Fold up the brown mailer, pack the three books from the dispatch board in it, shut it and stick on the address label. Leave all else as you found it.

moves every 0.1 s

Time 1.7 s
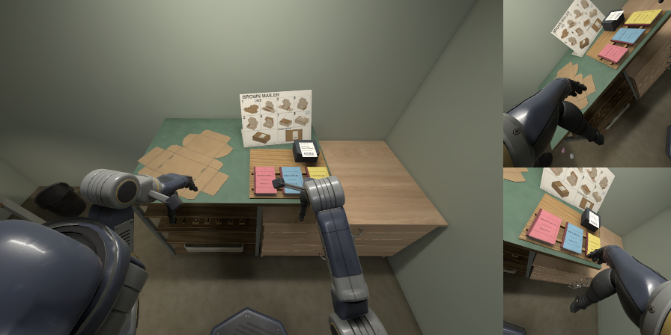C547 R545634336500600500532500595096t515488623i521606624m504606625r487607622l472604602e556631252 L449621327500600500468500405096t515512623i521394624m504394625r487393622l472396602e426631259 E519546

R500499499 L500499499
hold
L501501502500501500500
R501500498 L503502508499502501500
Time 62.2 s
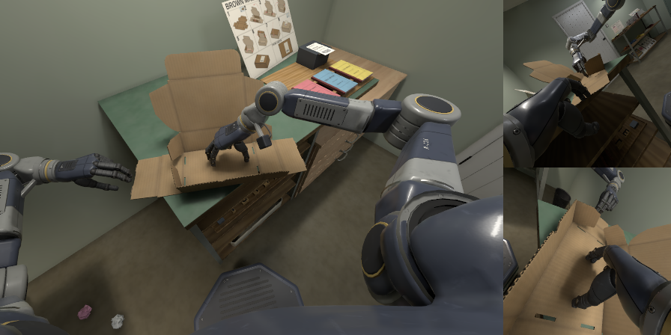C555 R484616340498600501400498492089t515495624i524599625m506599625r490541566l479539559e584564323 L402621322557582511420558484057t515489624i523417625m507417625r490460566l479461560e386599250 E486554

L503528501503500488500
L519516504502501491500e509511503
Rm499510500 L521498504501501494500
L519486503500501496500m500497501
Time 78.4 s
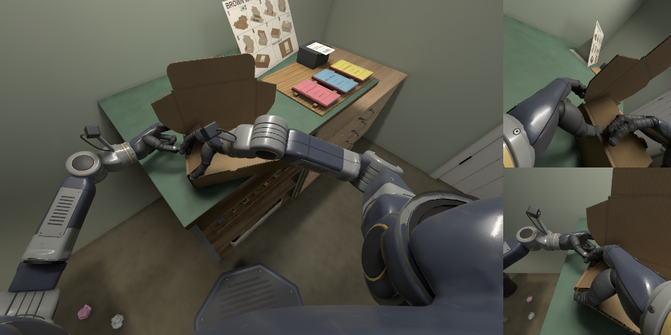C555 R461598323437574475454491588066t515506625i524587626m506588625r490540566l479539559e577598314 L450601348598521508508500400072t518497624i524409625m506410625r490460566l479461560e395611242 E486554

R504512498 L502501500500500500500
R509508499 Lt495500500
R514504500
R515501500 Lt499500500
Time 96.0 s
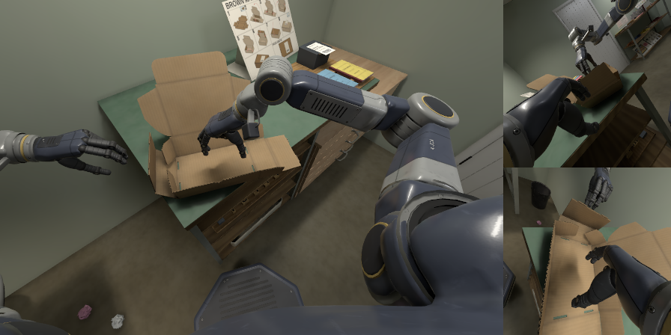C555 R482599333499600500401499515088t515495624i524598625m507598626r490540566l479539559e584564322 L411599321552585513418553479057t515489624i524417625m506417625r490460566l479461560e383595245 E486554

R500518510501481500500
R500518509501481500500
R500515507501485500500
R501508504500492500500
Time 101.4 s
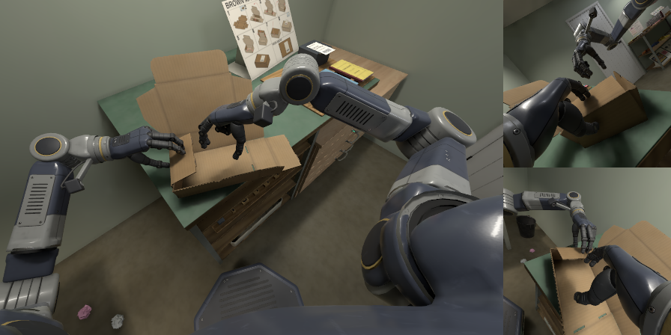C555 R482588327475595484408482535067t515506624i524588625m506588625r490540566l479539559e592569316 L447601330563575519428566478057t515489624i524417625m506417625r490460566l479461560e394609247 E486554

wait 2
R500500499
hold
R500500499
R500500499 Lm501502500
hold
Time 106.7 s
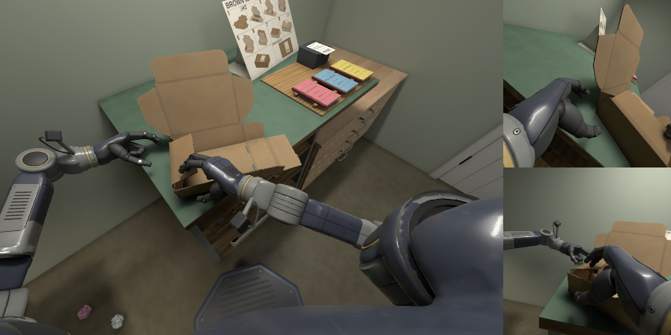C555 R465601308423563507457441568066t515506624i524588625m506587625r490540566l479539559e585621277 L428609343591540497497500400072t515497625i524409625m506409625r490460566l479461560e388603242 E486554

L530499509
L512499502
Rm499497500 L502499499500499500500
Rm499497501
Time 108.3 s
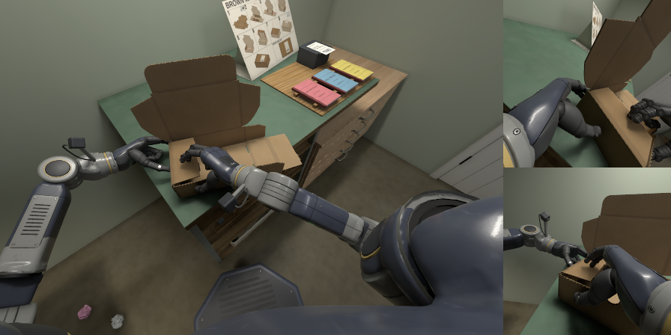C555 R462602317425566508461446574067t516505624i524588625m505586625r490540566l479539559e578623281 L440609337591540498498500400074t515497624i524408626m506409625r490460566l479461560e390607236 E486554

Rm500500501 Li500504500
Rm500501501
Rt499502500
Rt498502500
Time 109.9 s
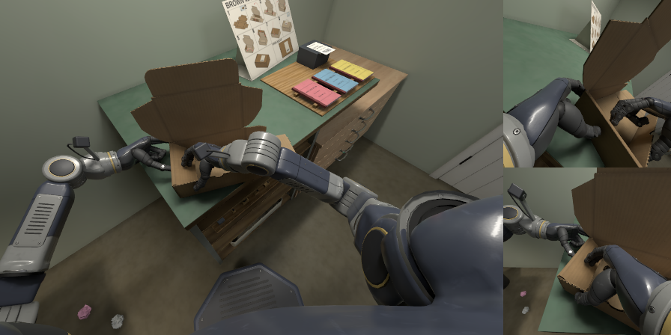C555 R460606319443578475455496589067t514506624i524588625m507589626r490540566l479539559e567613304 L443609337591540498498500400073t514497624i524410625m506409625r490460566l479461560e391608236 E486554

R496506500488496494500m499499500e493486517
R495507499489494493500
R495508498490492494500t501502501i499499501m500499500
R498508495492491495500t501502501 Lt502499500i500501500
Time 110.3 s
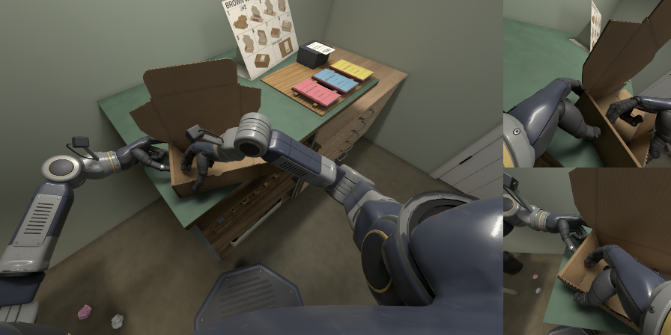C555 R459608319452578459448513585067t515505624i523587625m506588625r490540566l479539559e564608311 L442609337591541498498500400074t514499624i524410625m506409625r490460566l479461560e390608236 E486554

R501510491494489496500t501503501
R500511489494489496500i501501500
R499511490492490494500t499501500m500499500
R497512490490492492500t498504500i502498500m500497500 Lt504495501i500499500
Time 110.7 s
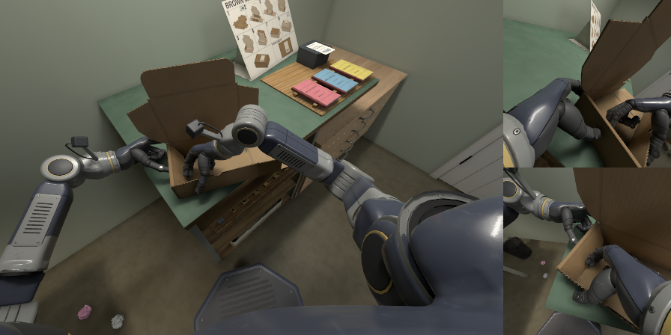C555 R461611317463576447441524577066t517506625i521586625m506587626r490540566l479539559e563606313 L442609337591541497497500400076t513501624i524410625m506409625r490460566l479461560e390607236 E486554

R494511491489494492500t498509499i502497500m500495499r500500497l501500497 Lt505494501
R494509492t498507500m500497500 Lt505493501
R495508493497497498500t498504500i503503501m500500499r500500497 Lt505492501
R496507494498497499500t498502500i503505501m500502500r500500497l500501498 Lt506491501
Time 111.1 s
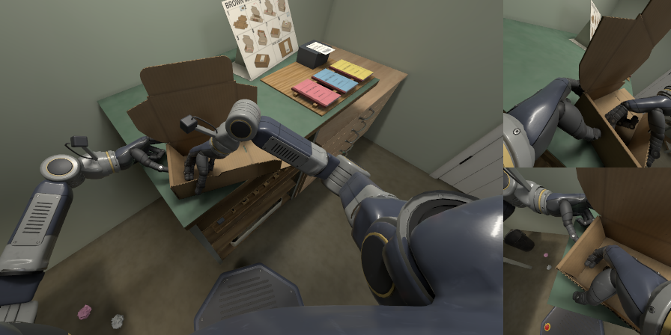C555 R460612316468575442442533574061t518506624i521580624m506584625r490540562l479539556e561603315 L442609337591541497497500400077t513501624i524409625m506409625r490460566l479461560e390607237 E486554

Rt498502500i503506501r500501498
Rt498502500m500502500 Lt507490501
R496506493t498502501i502507501r500501500l500500501 L503501499t504490501m500504500
Rt498497501i502511502m500507501r500500502 L494501496500498500500t502484501m500512500
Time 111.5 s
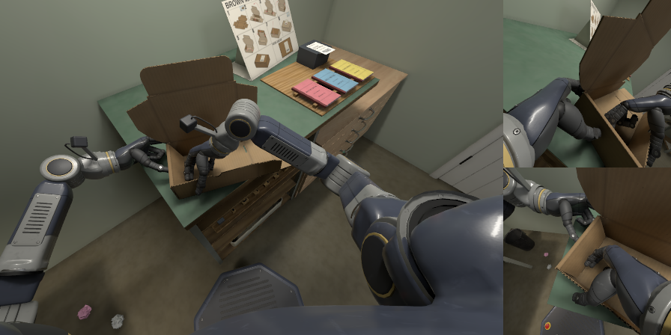C555 R460612316468574441441534574064t517503624i521580625m506585625r490541561l479540556e560603315 L441609337591541497497500400075t514500624i524408625m506411626r490460566l479461560e390607236 E486554

Rt498490500i503518501m500515501r500499503l500499502 L482500493500496500500t502485501m500512500
R498506493t498487499i503525499m500520501r500498503l501499503 L468500495t501487500m500499499
R500505495t499488498i503523498m498520500r500499503 L460500496t500490500m500496499e494492496
R501505497i503520496m498519499l500500502 L466498488501501504500t500497499i500504500m500504499e491489493
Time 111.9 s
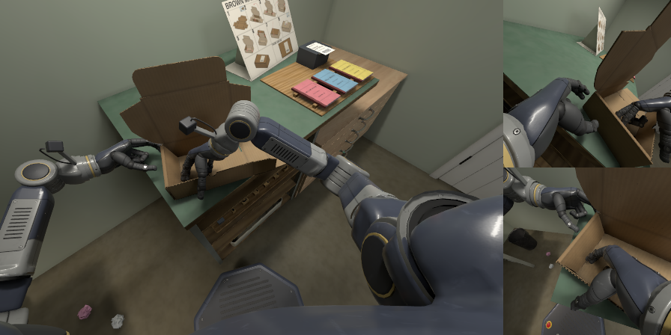C555 R460612314469574440439533572094t515490623i523600626m510598625r490539565l479539559e560604315 L428609335591541500500500400058t515483624i524409625m506412625r490460566l479461560e389607234 E486554

R501506497i503515495m497518498 L479496478502504509500t501486498i499511500m500513498r500500498l500500498e492491487
R502506496i502512496m494517499r500501501 L492493472504507512500t500499500i500503500m500502500r499500500l499500500e493492485
R502506497i502510496m493516499 L501491473505509513500t500499501i500508500m500504501r500500501e493491487
R502506497m492516498 L505491482507510513500i501510500m500503501r500500501l500500501
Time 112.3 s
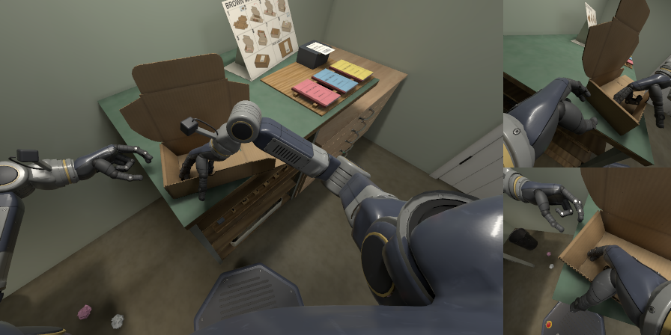C555 R461611313469574441439532572096t515488623i524611622m511604625r490540566l478539559e561604315 L425606323582557494488505401045t515480624i523419625m506421625r490460566l478461559e386603227 E486554

R502506497i501502498m493515498 L505491493509510513500m500505500
R502506497i501499500m492514498 L506491499510510512500i500505500m500505500
R502506497i501495502m492513498 L506492500510510511500t500490498i499504499m500505499r500500499l500500499
R502506497i500492504m491512498 L506492499510511511500t501480495i499508498m500509498r500500497l500500497
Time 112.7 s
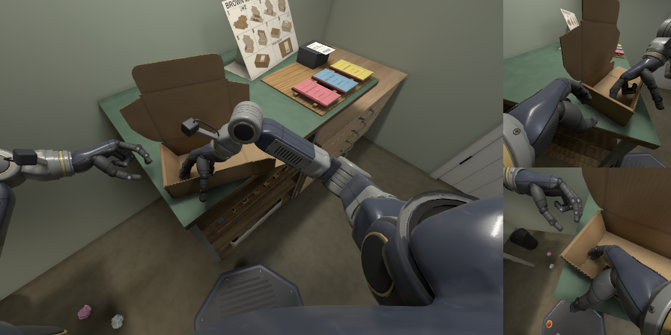C555 R462610312469574441439532572096t515488623i524612621m510607625r490540566l478539559e562604315 L426604322570571492474515405036t515478624i524427625m506427625r490460566l478461559e384599229 E486554

R503506497i500489505m490511498 L506491498510511512500t500502500i500501500m500500501r500500501l501500500
Ri500490503m489510498 L505491499510510512500i501497501m500498501r500500501l501500501
R502506498i500493502m489508498 L506492499510510511500e494489507
Rm488507498 L506492499510510511500
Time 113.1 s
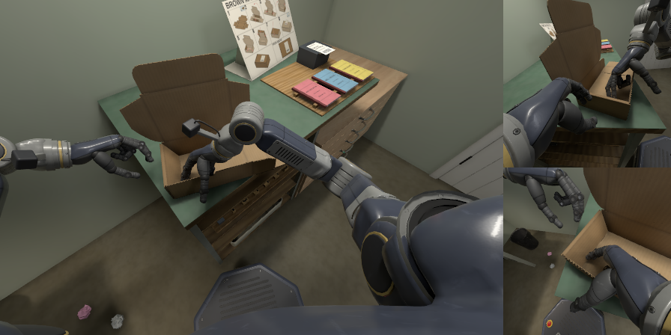C555 R462610311469574441438532572096t515488623i523600626m508611625r490540566l478539559e562604314 L428600322553584494453524415036t515479624i524427625m506427625r490460566l479461559e382595233 E486554

Ri500498500m488505498 L506492498510510511500
Rm488504499 L506492498510510511500
Ri501498500m489503499 L506492498510510512500
Rm489502500 L506492499510510512500
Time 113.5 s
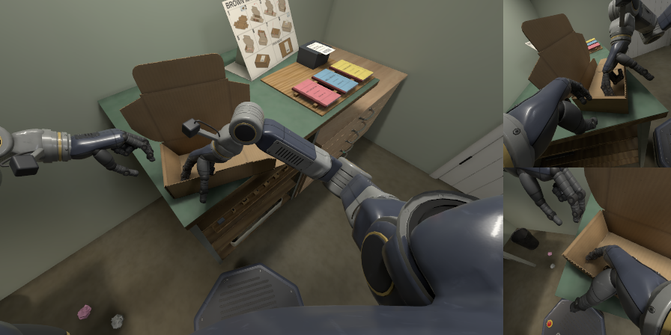C555 R462610311469574441438532572096t515488623i523598626m507611624r490540566l478539559e562604314 L430598321539592500439526425037t515479624i524427625m506427625r490460566l479461559e380592236 E486554

R503507500m489501500 L507492499510510511500
Ri501499501 L508493500509510511500
Ri500498501m489500500 L510494502510510511500e496488508
Rm489499500 L512495506510511511500e497489512
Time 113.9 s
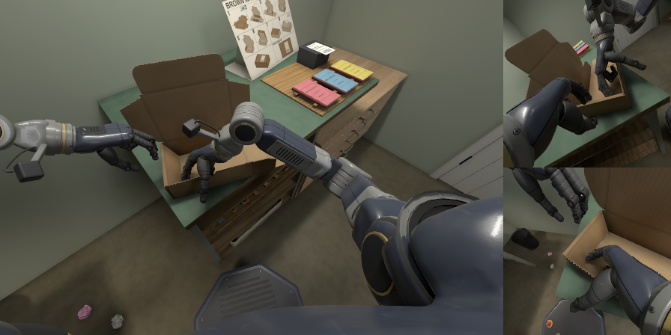C555 R462610311468574441438531572096t515488623i523597626m507610624r490540566l478539559e562605314 L432595322524597509424524440037t515479624i524427625m506427625r490460566l479461559e379587239 E486554

Ri500497500m489498500 L515496509510511510500e499491516
Rm489498501 L516496511510511510500e501492520
Ri501500500m490497501 L516497512510512510500e502492521
L517497512510512510500
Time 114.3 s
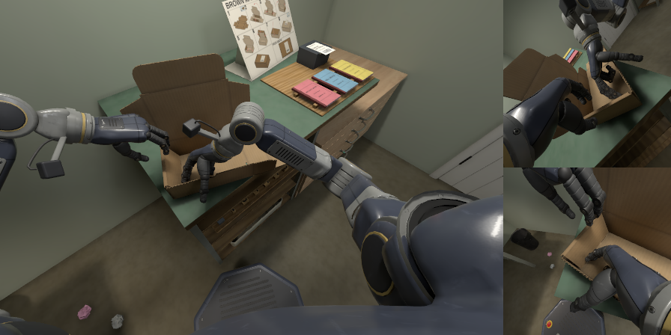C555 R462610312468574441438531572096t515488623i523594627m506609625r490540566l478539559e562605314 L439593328510597522410518461037t515479624i524427625m506427625r490460566l479461559e379584247 E486554

Rm490497501 L516497511509510510500
Rm491496501 L510498506506506506500
Ri501502499 L504499502
hold
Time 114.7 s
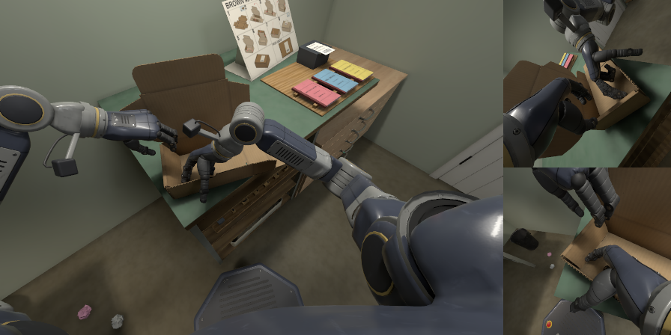C555 R462610312468574441438531572096t515488623i523594627m506608625r490540566l478539559e562605314 L442593330504596529406514469037t515479624i524427625m506427625r490460566l479461559e379582252 E486554

Ri500503500m491496502
Ri500503500m491495502
Rm492495502
hold
Ri500501500m492494501
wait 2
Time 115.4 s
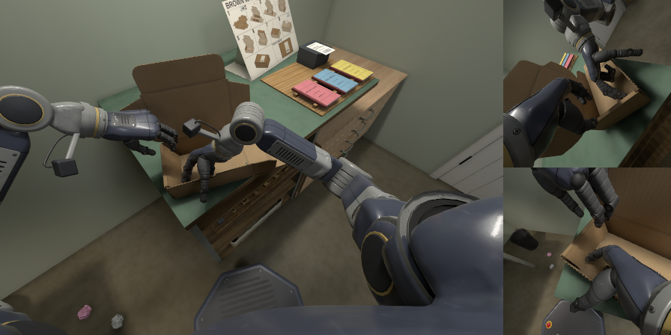C555 R462610312468574441438531572096t515488623i523595627m505607625r490540566l478539559e562605314 L442593330505596529406514469037t515479624i524427625m506427625r490460566l479461559e379582252 E486554

Ri500503499
Ri500504498m493494501
Ri500504499
Ri501502500
Rm493495502
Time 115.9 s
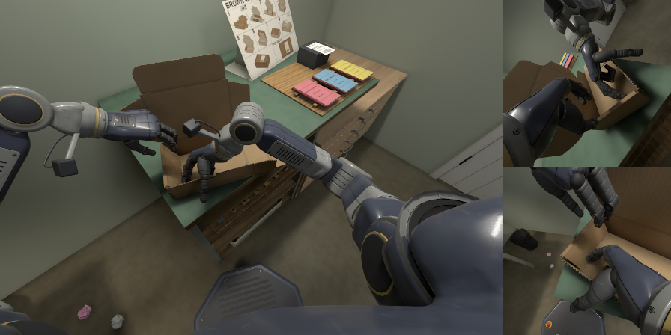C555 R462610312468574441439531572096t515488623i523597626m505607625r490540566l478539559e562605314 L442593330505596529406514469037t515479624i524427625m506427625r490460566l479461559e379582252 E486554

hold
Ri501503499m494495502
hold
hold
Ri501504499
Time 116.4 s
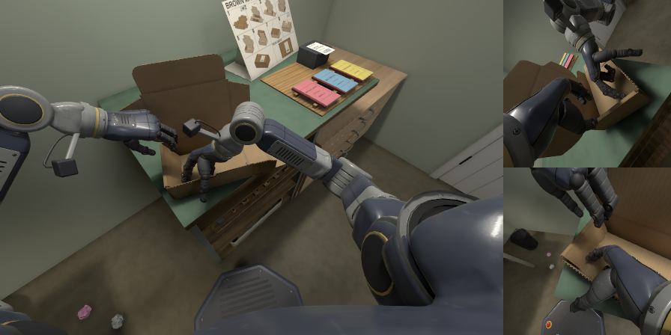C555 R462610312468574441439531573096t515488623i523599626m506606626r490540566l478539559e562604314 L442593330505596529406514469037t515479624i524427625m506427625r490460566l479461559e379582252 E486554

Ri501503499
Rm494495501
Ri500501500
hold
Ri500500501
Rm495496501
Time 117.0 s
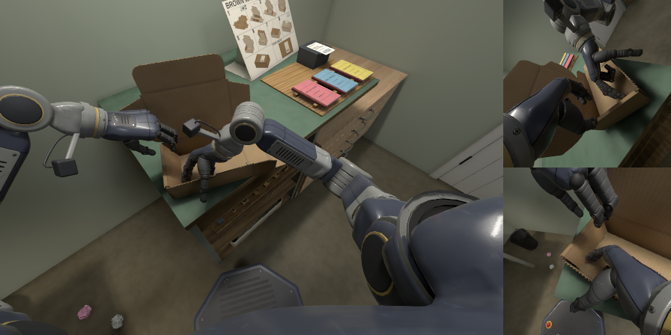C555 R462610312468574441439531573096t515488623i523598626m506606625r490540566l478539559e562604314 L442593330505596529406514469037t515479624i524427625m506427625r490460566l479461559e379582252 E486554

hold
Ri500501499
Ri501503499
Ri501505498
Ri501507497
Ri501509497
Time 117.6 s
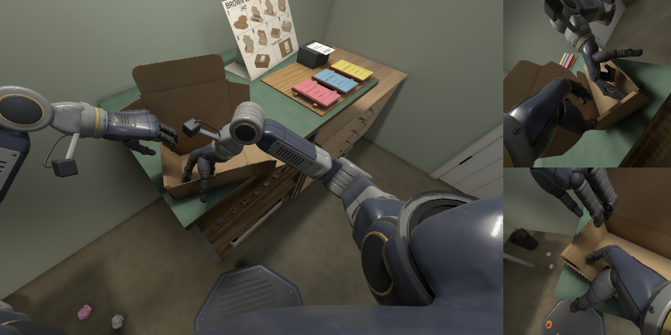C555 R462610312468574441439531573096t515488623i523598627m506606625r490540566l478539559e562604314 L442593330505596529406514469037t515479624i524427625m506427625r490460566l479461559e379582252 E486554

Ri501510496
Ri501511496 L500501500499500501500
Ri501510496 L499510503496500505500
Ri501510496 L498519505493499510500
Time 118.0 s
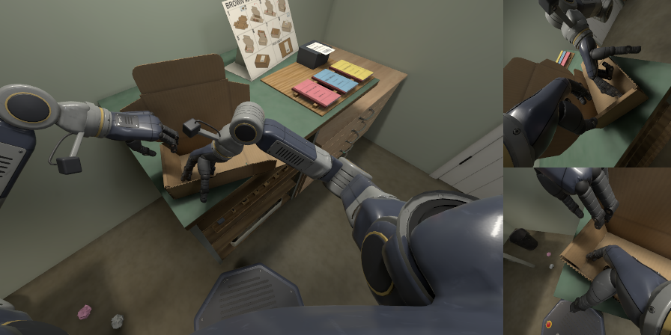C555 R462610312468574441439531573096t515488623i523603625m506606625r490540566l478539559e562604314 L441596331500597525406508468037t515479624i524427625m506427625r490460566l479461559e379581253 E486554

L498523506492498512500
Ri501508496 L498523506492499512500e503484518
Ri502507497 L499521504493499512500
L500519502495499511500
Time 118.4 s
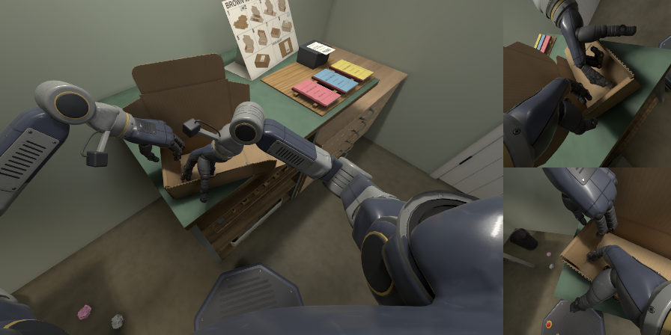C555 R462610312468574441439531573096t515488623i524607624m506606625r490540566l478539559e562604314 L440606333481597513407487466037t515479624i524427625m506427625r490460566l479461559e380574260 E486554

L501518501496500510500
L501517500497500509500
L502510500498500506500
Ri500502499
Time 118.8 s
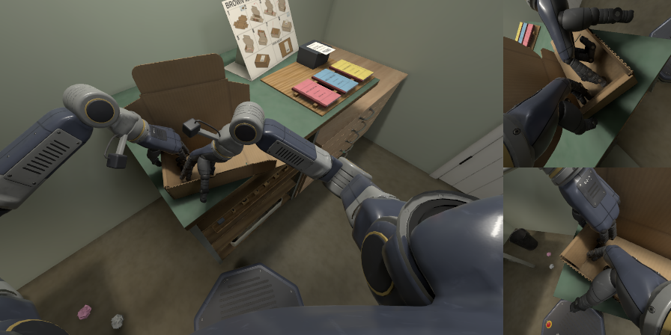C555 R462610312468574441439531573096t515488623i525608623m506606625r490540566l478539559e562604314 L440611333471595509409476467038t515479624i524426625m506427625r490460566l479461559e382572265 E486554

Ri499499500 Li499501500
Ri499498501
hold
Li500502500
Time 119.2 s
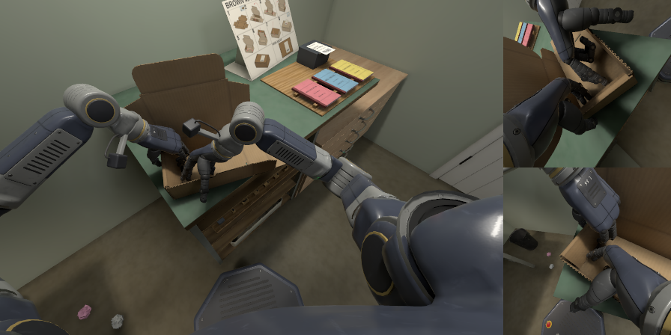C555 R462610312468574441439531573096t515488623i524606624m506606625r490540566l478539559e562604314 L440611333471595509409476467038t515480624i523426626m506427625r490460566l479461559e382572265 E486554

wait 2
Lt500495500i500501500m500505500
hold
Lt500495500m499500500
Lt500496500m500499500
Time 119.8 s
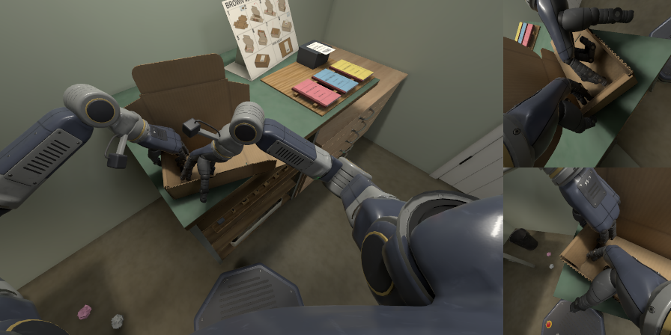C555 R462610312468574441439531573096t515488623i524606624m506606625r490540566l478539559e562604314 L440611333471595509409476467032t515475624i524427626m506429626r490460566l479461559e382572265 E486554

Lt500496500
Lt500496500
Lt500496500
Lt500496500
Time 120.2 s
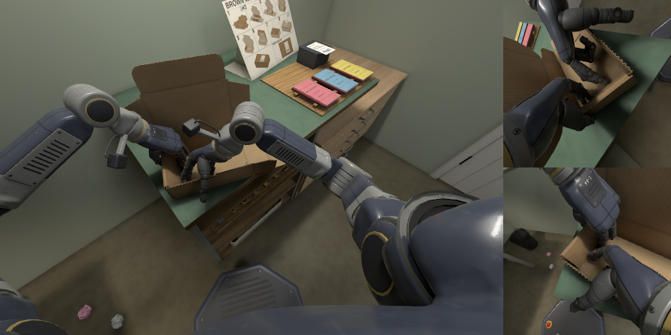C555 R462610312468574441439531573096t515488623i524606624m506606625r490540566l478539559e562604314 L440611333471595509409476467028t515470625i524426626m506428626r490460566l479461559e382572265 E486554

Lt500496500
Rm494497502 Lt500492497i500506499m500506498r500500499
Lt502481493i499512497m500512496r500500497l500500498
Lt503471487i498518496m499517494
Rm494497501 Li498514497m499514495r500500497l501500497
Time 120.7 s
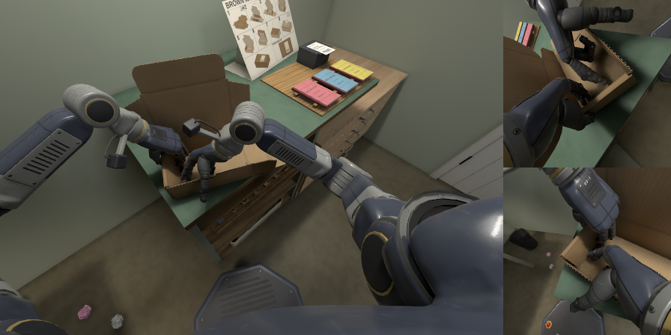C555 R462610312468574441439531573096t515488623i524606624m506606626r490540566l478539559e562604314 L439611333471595509409476467021t516467624i523431625m506431625r490460564l479461558e382572265 E486554

Lt503471488i499513497m499515495r500500497
Lt503472488r500500497l501500498
L502499500t503473488i499512497r500500497l500500498
Lt503473488m500511496r500500497l500500498
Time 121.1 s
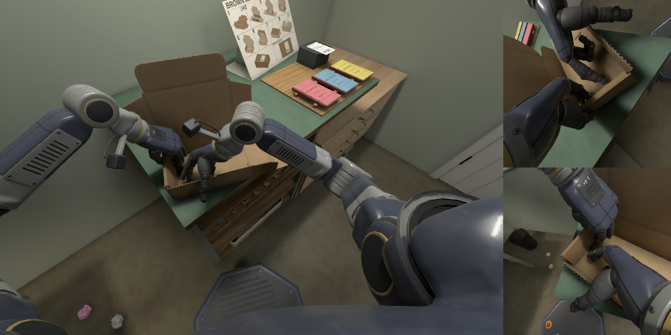C555 R462610312468574441439531573096t515488623i524606624m506605626r490540566l478539559e562604314 L439611333471595509409476467011t515462623i523436624m506437624r490460560l479461555e382573265 E486554

Rm495499501 L502500500i498510497m500511496l500500498
L501501500t503474488i499510497r500499498l500499498
Rm496500501 Lt503474488m499510496l500499498
L501502499i499509497r499499499
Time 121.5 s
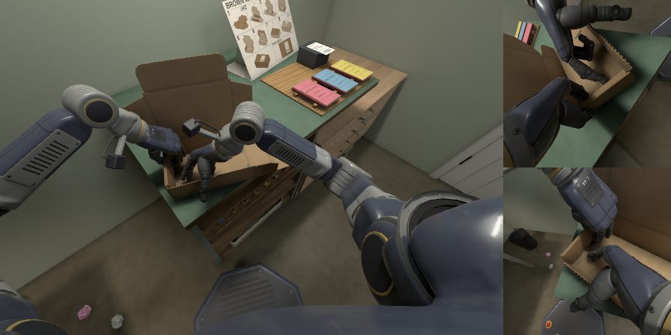C555 R462610312468574441439531573096t515488623i524606624m506605626r490540566l478539559e562604314 L439612333471595509409475467005t515459622i523439624m506440623r490459557l479460552e382573265 E486554

Rm496501500 Lr499499499l500499499
hold
L501502500r500499499l500499499
Rm496501501
hold
Rm496502501
hold
R501505497
